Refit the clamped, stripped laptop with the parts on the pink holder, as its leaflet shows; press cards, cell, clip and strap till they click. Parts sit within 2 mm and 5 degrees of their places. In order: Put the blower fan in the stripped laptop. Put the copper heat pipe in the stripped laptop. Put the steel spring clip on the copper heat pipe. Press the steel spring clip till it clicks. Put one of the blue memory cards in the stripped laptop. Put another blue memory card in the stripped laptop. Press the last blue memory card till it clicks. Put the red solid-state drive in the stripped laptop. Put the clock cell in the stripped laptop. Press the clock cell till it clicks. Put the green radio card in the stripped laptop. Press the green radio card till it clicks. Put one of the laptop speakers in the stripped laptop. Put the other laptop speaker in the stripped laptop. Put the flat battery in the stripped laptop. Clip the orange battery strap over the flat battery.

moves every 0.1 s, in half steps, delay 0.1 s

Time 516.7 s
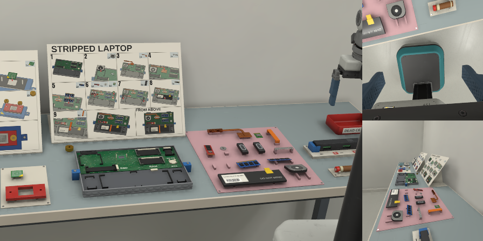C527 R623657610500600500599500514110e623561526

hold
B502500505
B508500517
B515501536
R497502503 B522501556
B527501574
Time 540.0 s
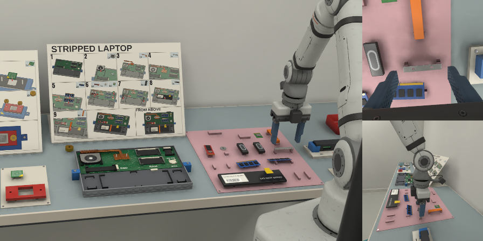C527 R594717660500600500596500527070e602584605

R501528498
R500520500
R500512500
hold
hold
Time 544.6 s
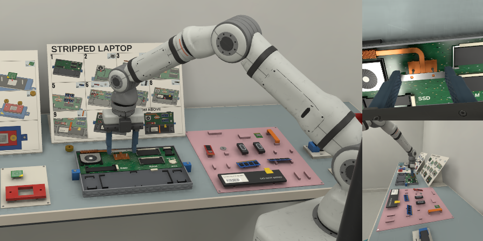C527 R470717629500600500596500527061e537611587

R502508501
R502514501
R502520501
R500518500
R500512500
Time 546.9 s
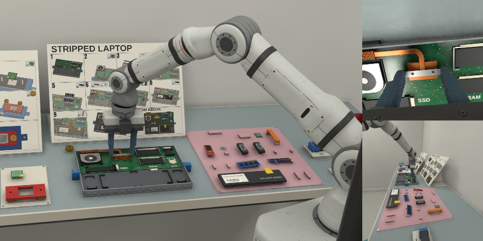C527 R470718629500600500596500527045e537611587

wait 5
R500500500
R500510500
R500518500
R502524501
R502528501
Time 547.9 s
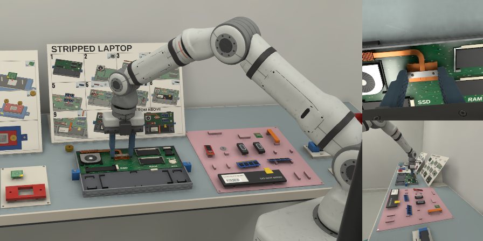C527 R470719629500600500596500527042e537612587

R502530501
hold
hold
R502504501
R506478502498496499496
R533456503500482500500
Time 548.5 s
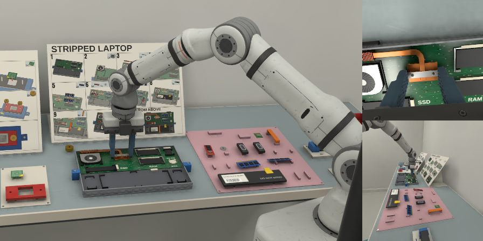C527 R470719629500600500596500527042e537612587

R566442504502468501500
R593456507500454500500
R603476508500446500500
R609488510500444500500
R611488509500442500500
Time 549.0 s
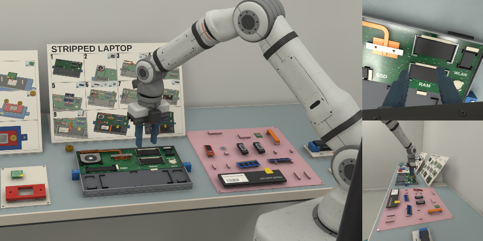C527 R493709631499600500578500563038e552594586

R611492509499442497500
R611494509501442498500
R611498509501442498500
R611500509500442500500
R611504509500444500500
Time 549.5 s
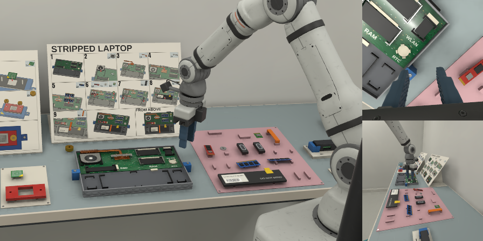C527 R520708632500600500540500591038e564585586

R611508509501444498500
R611510509501442498500
R609512508501442498500
R607512507500444500500
R603512508500446500500
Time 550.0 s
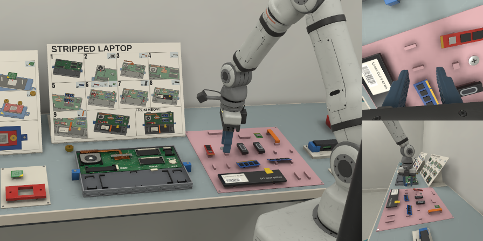C527 R548711635499600500490500600038e578579588

R582510507501456498500
R558508505501470498500
R529504502501484498500
hold
hold
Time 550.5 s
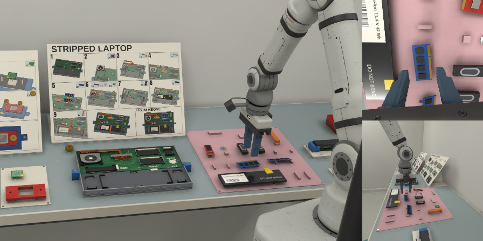C527 R564713636500600500462500593038e587577590

hold
hold
R500518500
R498534499
R498540499
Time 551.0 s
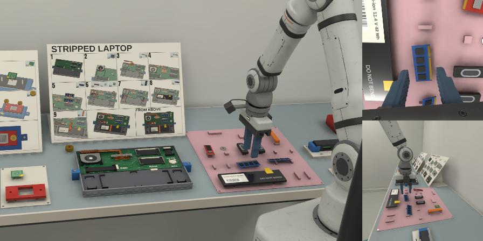C527 R564715636500600500463500593038e586578591

R500534500
R500526500
R500520500
R500512500
hold
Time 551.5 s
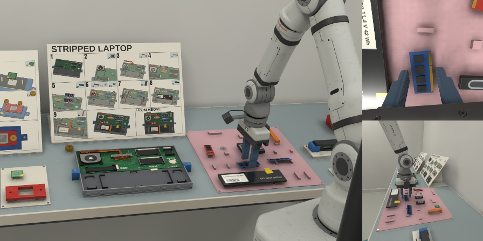C527 R564722636500600500463500593038e583582597

hold
R500498500500500500462
hold
hold
hold
hold
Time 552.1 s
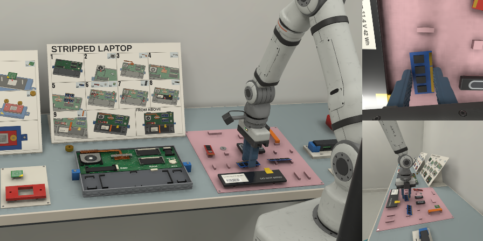C527 R564723636500600500463500593029e583582597

hold
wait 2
R496474501
R487448502
R453442501500502500500
R417456501498504499500
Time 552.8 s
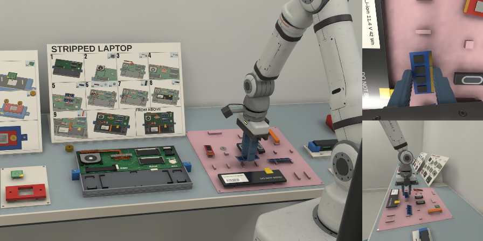C527 R562716636500600500463500593029e584580594

R393472503498504499500
R387480503499504502500
R387486503499506502500
R384490505499506502500
R382498504500504500500
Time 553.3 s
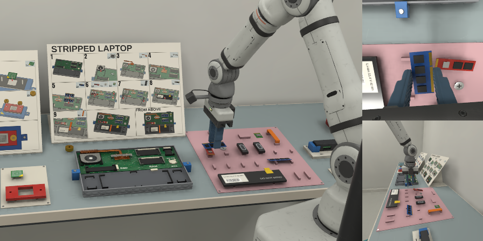C527 R534709637500600499467501594029e574581589

R385504503502504501500
R385510503501506503500
R387514503
R389518502499504502500
R396522502500506500500
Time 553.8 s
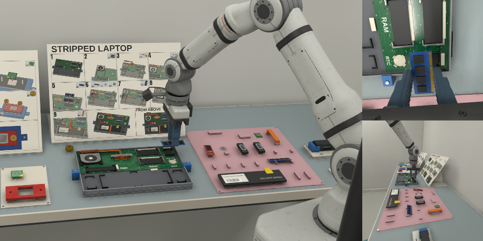C527 R504711638500600500471500596029e558592591

R419528502
R449530501
R477518500
R494506500
hold
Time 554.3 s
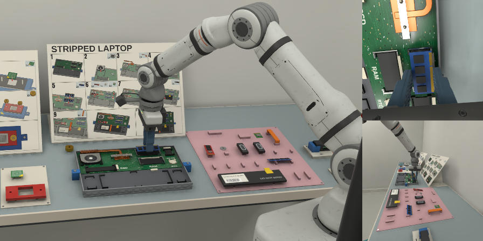C527 R489717638500600500473500596029e547603592

hold
hold
hold
R500504500
R501510498
R501514498
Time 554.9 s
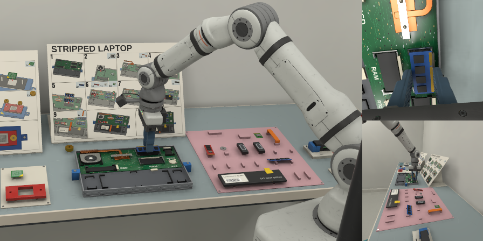C527 R489718638500600500473500596029e547604592

R501516498
R500516500
R500516500
hold
R500512500
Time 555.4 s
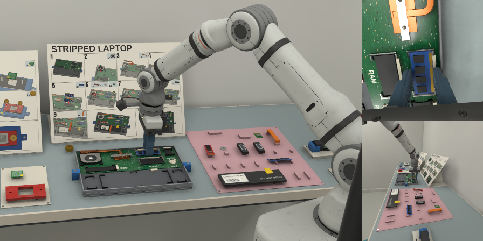C527 R489720638500600500473500596029e546605593

R500504500
R500496500
hold
hold
R500496500499500502510
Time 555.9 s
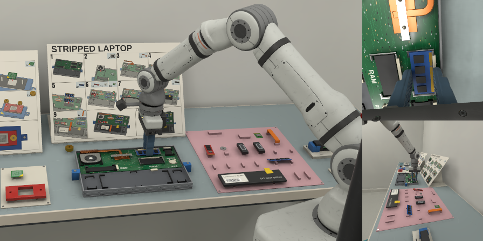C527 R489720638500600500473500596029e546605593

R500498500499500502504
hold
R499500504
hold
R502496501
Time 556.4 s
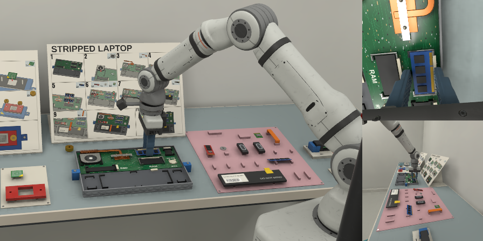C527 R489720638499600500473500596032e546605593

R503476503
R513452505500504500540
R549448506495520496540
R583460510489540494540
R604474517487552494540
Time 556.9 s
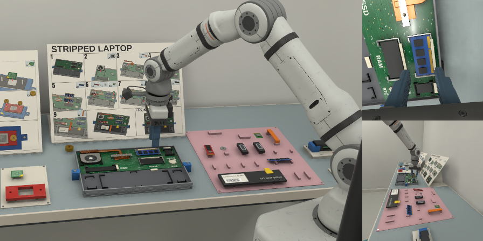C527 R496712639501600498482503598039e550599592

R611480517487554494532
R613486516488552492500
R613488516489552490500
R613490516489552488500
R611492515487552487500
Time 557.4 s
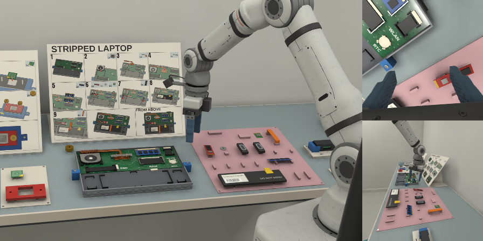C527 R524707643503599486530512594075e565591596

R611496517488550485500
R612500518489550483500
R613502516491550484500
R613504516491550482500
R613508516491550482500
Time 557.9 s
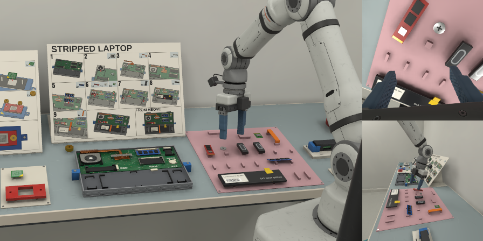C527 R554707647506596474571514569075e579588602

R611510517490550480500
R609510516491548478500
R604510517493546478500
R583508512495536484500
R559504508496524488500
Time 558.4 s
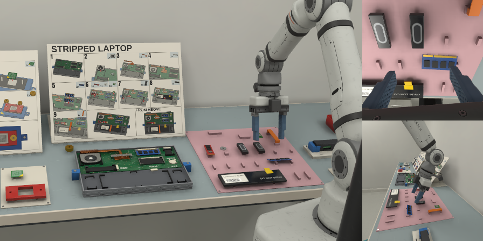C527 R582710652509593463595503531075e592590609

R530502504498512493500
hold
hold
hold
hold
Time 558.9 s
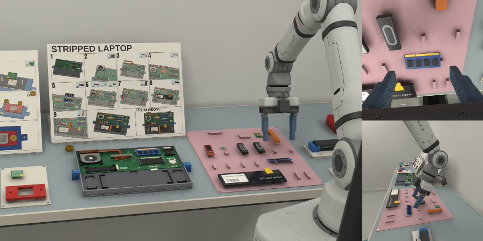C527 R587710652510592462597500524075e596591611

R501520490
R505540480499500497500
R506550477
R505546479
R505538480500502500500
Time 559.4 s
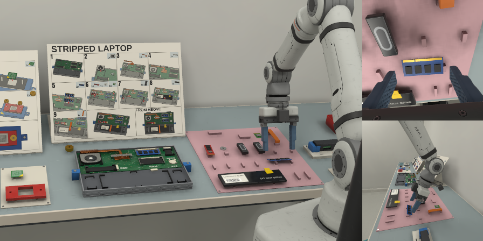C527 R588718649511591461597499524075e595593614

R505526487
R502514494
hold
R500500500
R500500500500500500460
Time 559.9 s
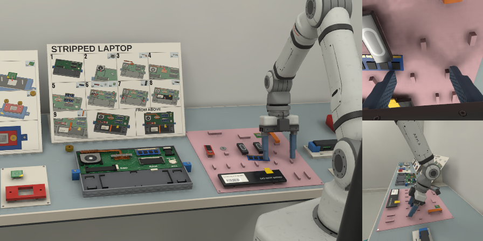C527 R589723646510591461597499523075e595595615

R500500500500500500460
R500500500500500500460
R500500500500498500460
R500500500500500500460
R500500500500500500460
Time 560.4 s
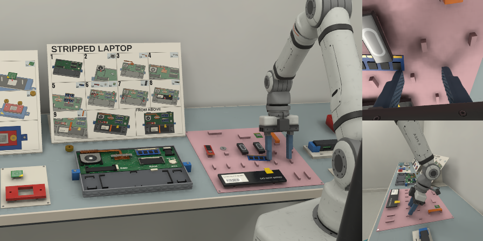C527 R589723646511591461597499523049e595596616

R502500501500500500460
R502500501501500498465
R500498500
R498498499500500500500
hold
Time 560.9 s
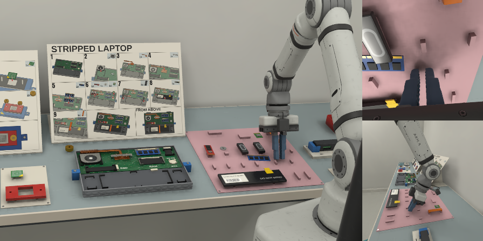C527 R589723647511591461597498523003e594596616

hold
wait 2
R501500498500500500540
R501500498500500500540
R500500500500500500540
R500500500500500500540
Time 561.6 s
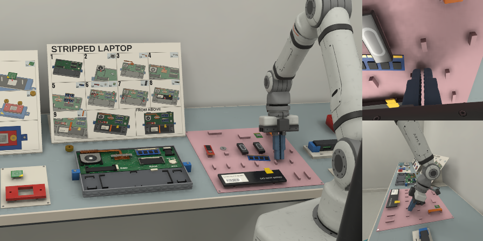C527 R589723646511591461597498523008e594595615

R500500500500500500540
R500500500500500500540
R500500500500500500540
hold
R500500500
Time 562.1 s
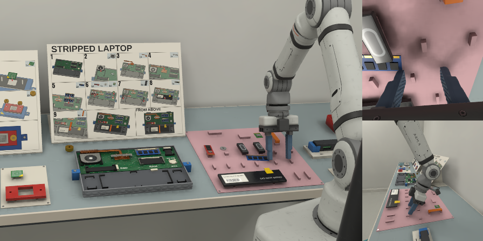C527 R589723646511591461597498523053e594596616

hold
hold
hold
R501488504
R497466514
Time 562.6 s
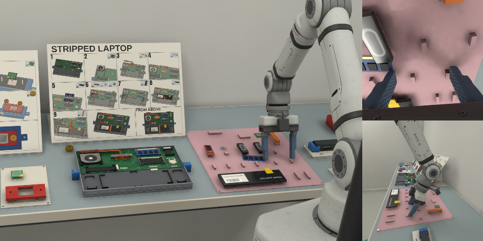C527 R589723647511591461597498523075e594596616

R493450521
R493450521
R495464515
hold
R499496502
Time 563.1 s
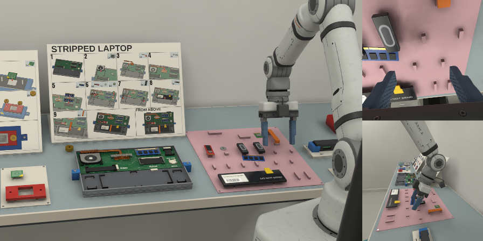C527 R587713651511591461597498523075e595592612

hold
hold
R487496495510502501500
R471496492520506503500
R455494489528510505500
R448496486533512507500
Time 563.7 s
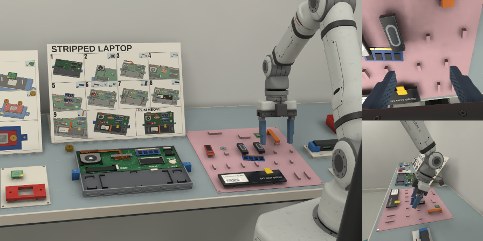C527 R583712650509595469598497520075e593587607

R445498487538514507500
R448500486535514508500
R457502489527510507500
R470502494520506505500
R484500497511504504500
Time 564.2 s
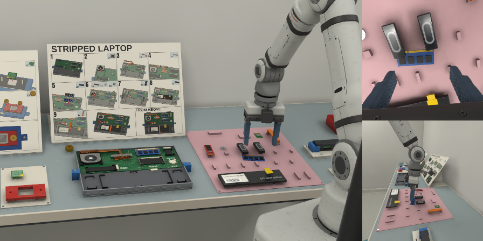C527 R571712647501600497600499509075e590580596

hold
R500500500
hold
R500504500
R501520498
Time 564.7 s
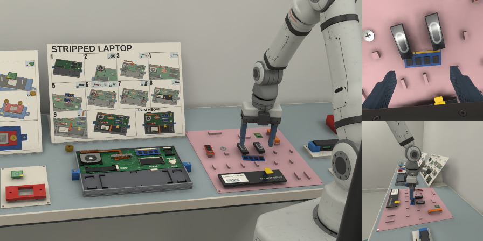C527 R569712647500600500600500508075e590579596

R501540498
R500548500501500498500
R500544500
R500534500
R501526498
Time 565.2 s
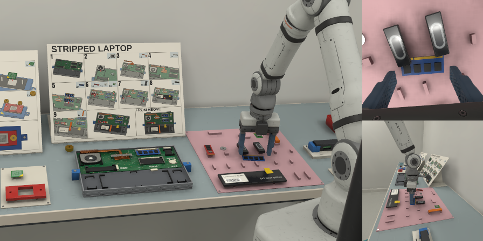C527 R569721647501600500600499508075e587584601

R500514500
hold
hold
R500500500500500500460
R500500500500500500460
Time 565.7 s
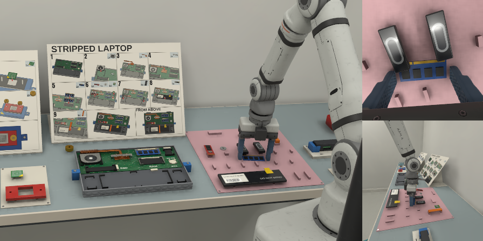C527 R569725647500600500600499508075e586586603

R501500498500500500460
R503498499500500500490
R502498501500500500490
R500500500500500500490
hold
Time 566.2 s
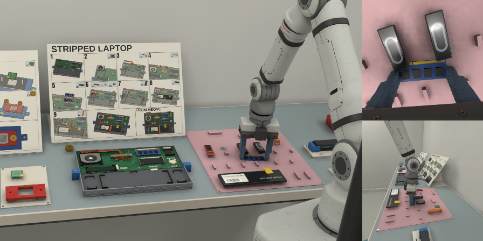C527 R570725647500600500600499508066e586586603

hold
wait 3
R500474500
R494450498
R467438491500498500500
R437446480500494500500
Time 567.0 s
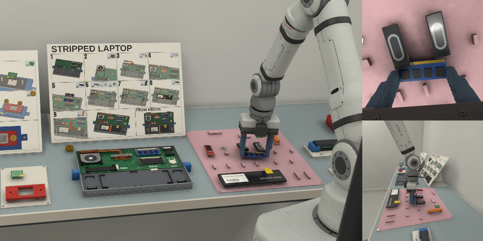C527 R569720646500600500600500508066e587583600

R411460476500492500500
R400476472499492502500
R396486470499492502500
R395490468500492500500
R395492468500492500500
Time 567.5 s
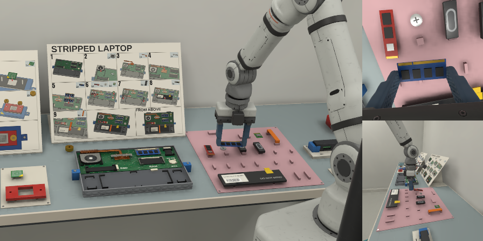C527 R547711640500600500599499514066e579580591

R395496468499492502500
R394502470499492502500
R396508470499492502500
R396512470499494502500
R397514469500494500500
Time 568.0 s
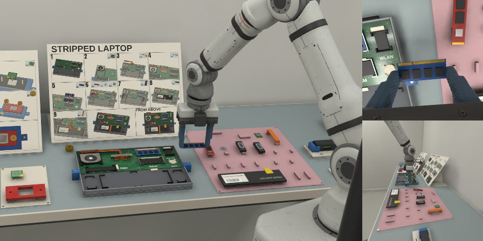C527 R517711631500600500598500522066e562587587

R398518469500492500500
R406522472499492502500
R431526480
R458526488
R481518493500500500500
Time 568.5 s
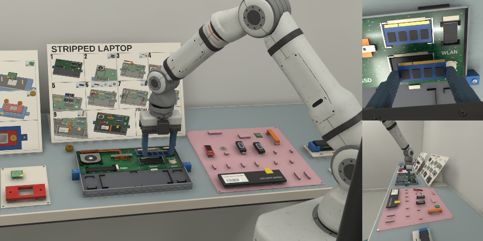C527 R495715625500600500596500527066e550594585

hold
R500500500
hold
hold
R500504500
R500508500
